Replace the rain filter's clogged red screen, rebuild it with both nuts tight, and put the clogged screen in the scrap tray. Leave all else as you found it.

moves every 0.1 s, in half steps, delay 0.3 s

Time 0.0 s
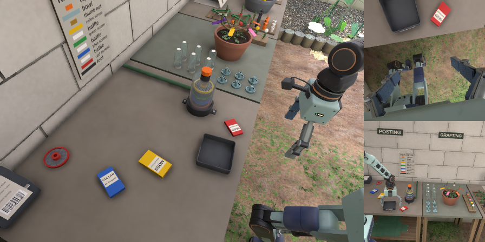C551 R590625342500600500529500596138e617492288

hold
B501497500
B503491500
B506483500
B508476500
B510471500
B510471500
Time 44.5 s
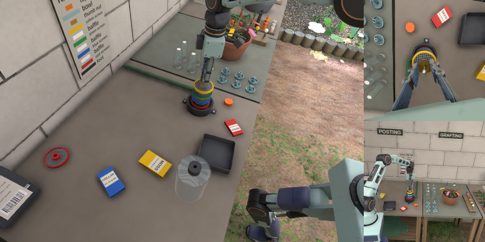C551 R530626404500600501511501401031e574522336

R500500500498388499490
R500500500498390499500
R500500500498388499500
R500498500498390499500
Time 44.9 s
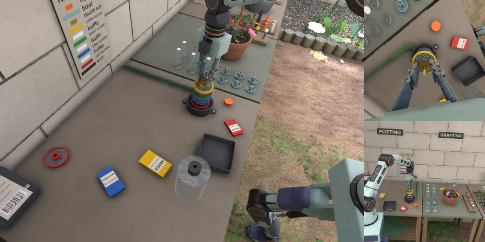C551 R530626404500600501581500441031e579521340

R500498500498388499500
R500498500498390499500
R500498500498390499500e524506525
R500498500498388499500
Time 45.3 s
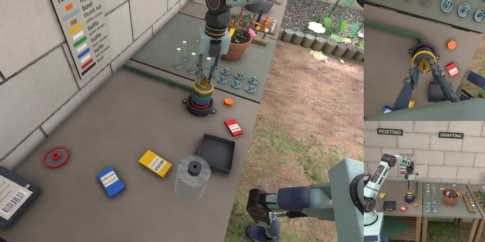C551 R530626405500600501598500520030e583521344

R500498500498390499500
R500498500498388499500
R500498500498392501500
R500498500498390501500
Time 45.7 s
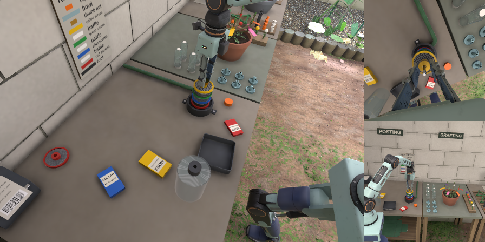C551 R530626405500600501551500586030e588522348

R498498499498388499500
R498498499498390499500
R498498499498390499500e523516523
R498496499498390499500
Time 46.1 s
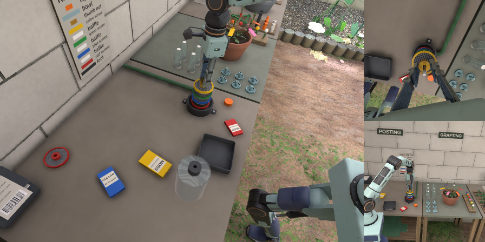C551 R530626405500600501470499596030e593523352

R498496499498388499500
R498496499498398499500
R498496499498436499500
R498496499498476499500
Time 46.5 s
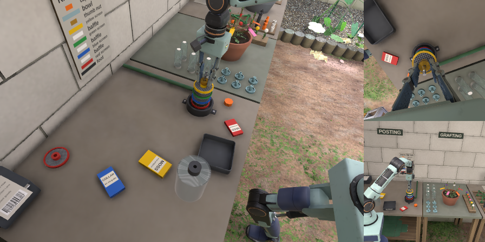C551 R530626405500600501409500542030e597526357

hold
hold
R500500500500500500500
hold
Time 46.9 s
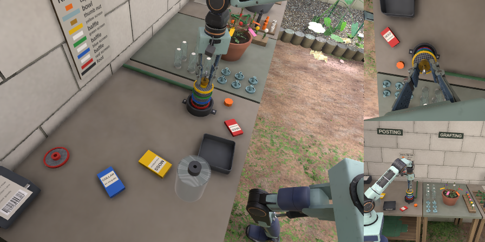C551 R530626405500600500400500494030e600527359

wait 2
R500498500500504500513
R498496499500514500500
R498496499500550500500
R500500500500588500500
R500502500500606500500
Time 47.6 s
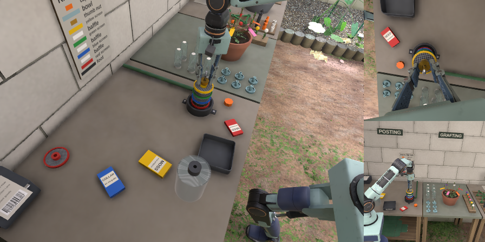C551 R530626405500600500400500496033e599527359

R501502498500610500500
R502500501500612500500
R500500500500610500500
R500500500500608500500
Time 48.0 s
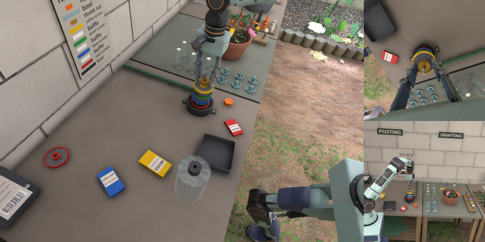C551 R530626405500600500418500557044e596525356

R500500500501608498500e483494485
R500500500501608498500
R500502500500610500500
R500500500500610500500
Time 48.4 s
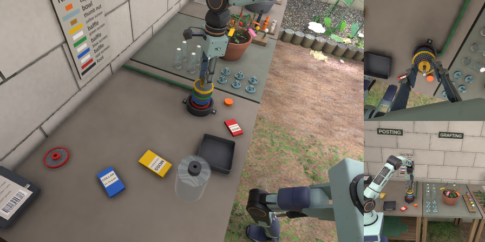C551 R530626405500600500487500599044e592523352

R502500501500608500500
R500500500500608500500
R500500500500608500500
R500498500501610498500
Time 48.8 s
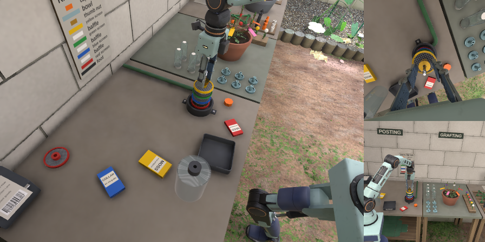C551 R530626405500600500564500577044e588522348

R500500500501610498500
R500500500500608500500
R500502500500610500500e483500485
R500500500501610498500
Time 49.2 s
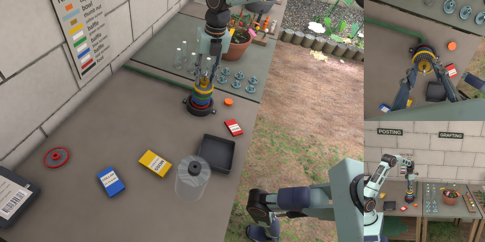C551 R530626405500600500600500506044e583521344

R500500500501608498500
R500500500502608501500
R502500501502608501500
R500500500500612500500
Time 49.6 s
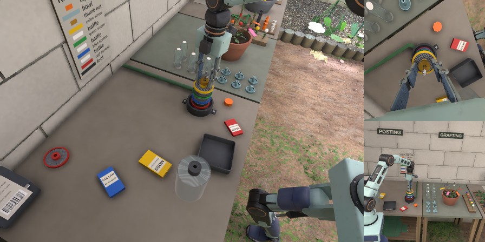C551 R530626405500600500571500430044e578521340

R500500500501602498480
R500500500501564498500
R500500500500518500500
R500502500500460500500
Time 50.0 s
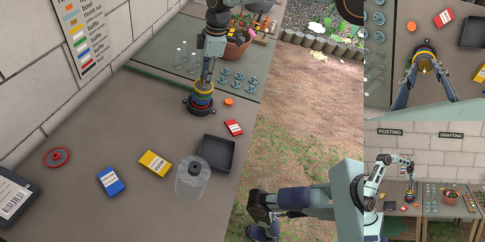C551 R530626405500600500498500400044e574522336

R500500500500414500500
R500500500500392500500e527494522
R500500500499388502500
R500500500498388501500
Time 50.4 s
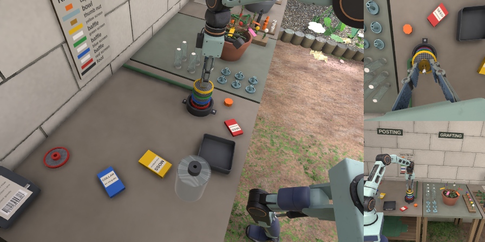C551 R530626404500600500500500400033e572523335

R500500500498390499500
R500500500498388499500
R500500500498390499500
R500500500498390499500
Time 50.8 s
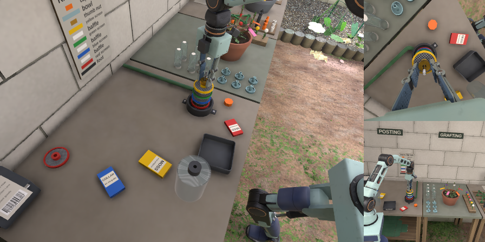C551 R530626404500600500574500433032e578521339

R500500500498390499500
R500500500498392499500
R500500500500390500500
R500500500499388502500
